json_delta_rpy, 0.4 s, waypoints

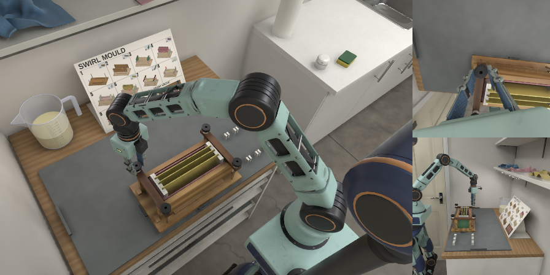R 498 302 166, -1 -1 -100, 38 -93 0, 32. Base. Camera 0 470 1052, 42 -39 -82, -60 -80 8

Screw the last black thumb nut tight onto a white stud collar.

{"arm": {"position": {"x": 3.8, "y": 0.1, "z": 0.9}, "rotation": {"roll": 0.2, "pitch": -1.1, "yaw": -50.4}, "grip": 0.00}}
